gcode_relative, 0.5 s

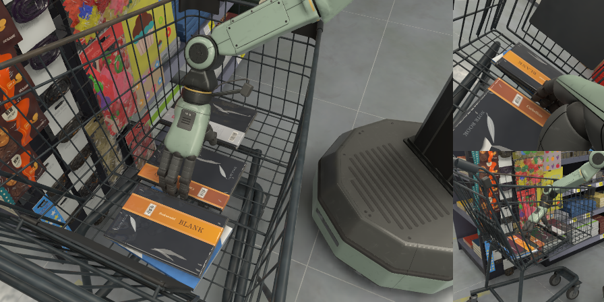R 672 -84 521, -5 -1 -100, 71 70 -4, 115, tips 19 -24 140, 27 137 141, 5 138 143, -16 139 138. Camera 793 431 1227, -22 -59 -78, -94 35 0

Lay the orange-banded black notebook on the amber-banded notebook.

G91 G1 X-6.3 Y-9.2 Z-0.4
